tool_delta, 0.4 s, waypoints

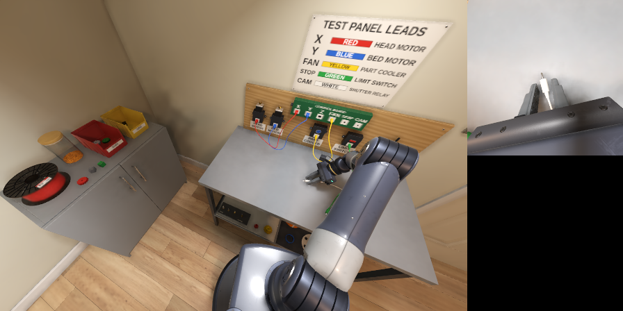R 408 721 455, -57 82 5, 10 1 100, 25. Base. Camera 1537, 0 75 66, 100 0 0

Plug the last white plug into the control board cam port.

R499500500500500500476
